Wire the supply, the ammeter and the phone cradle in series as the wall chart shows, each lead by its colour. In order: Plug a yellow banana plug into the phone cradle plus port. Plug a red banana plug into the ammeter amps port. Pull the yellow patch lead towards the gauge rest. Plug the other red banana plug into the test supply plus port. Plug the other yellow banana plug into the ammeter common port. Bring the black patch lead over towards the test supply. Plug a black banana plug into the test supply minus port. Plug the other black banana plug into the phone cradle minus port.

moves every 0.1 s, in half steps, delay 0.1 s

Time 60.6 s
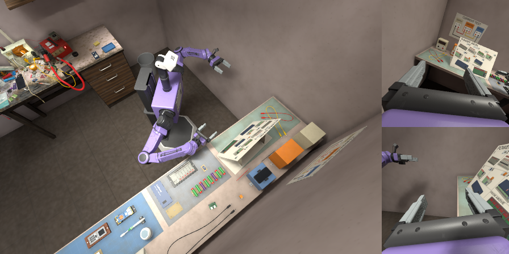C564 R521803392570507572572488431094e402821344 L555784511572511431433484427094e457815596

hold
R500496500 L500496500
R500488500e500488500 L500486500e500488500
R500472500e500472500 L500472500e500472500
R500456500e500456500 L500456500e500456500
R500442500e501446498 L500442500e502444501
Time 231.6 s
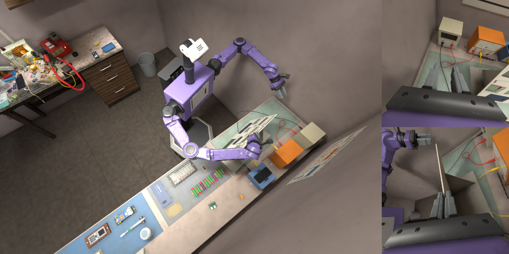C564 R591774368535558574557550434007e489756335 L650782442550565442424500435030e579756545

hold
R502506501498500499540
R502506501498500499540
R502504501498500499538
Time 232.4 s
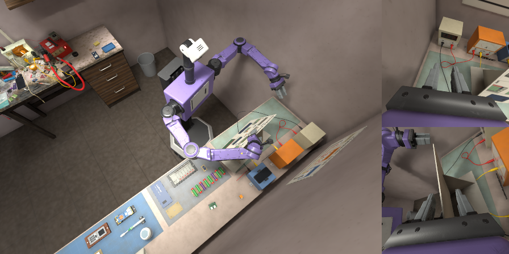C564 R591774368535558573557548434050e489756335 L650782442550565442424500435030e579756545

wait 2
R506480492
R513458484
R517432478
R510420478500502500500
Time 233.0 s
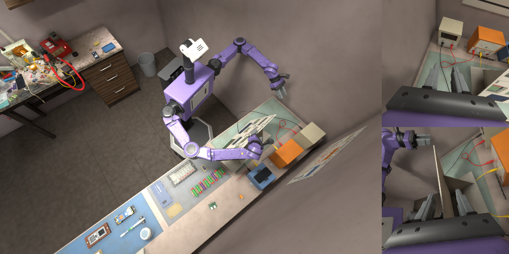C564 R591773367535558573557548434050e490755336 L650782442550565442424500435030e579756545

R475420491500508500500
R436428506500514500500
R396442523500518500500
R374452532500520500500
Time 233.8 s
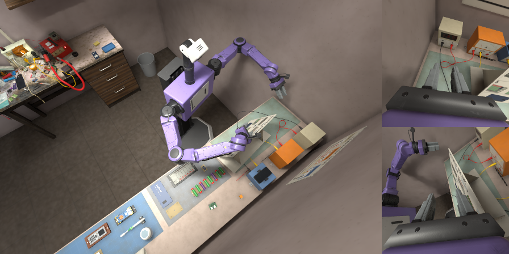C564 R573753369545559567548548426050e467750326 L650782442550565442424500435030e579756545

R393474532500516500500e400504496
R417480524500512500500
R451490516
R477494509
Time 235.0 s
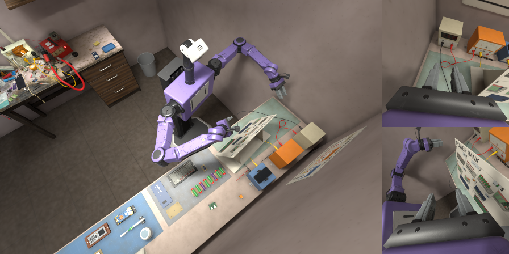C564 R549747376553558561538548421050e446751325 L650782442550565442424500435030e579756545

hold
hold
hold
hold
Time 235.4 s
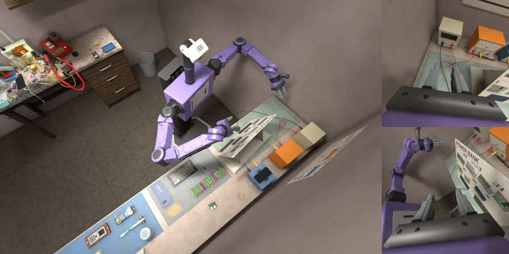C564 R549747376553558561538548421050e446751325 L650782442550565442424500435030e579756545

done
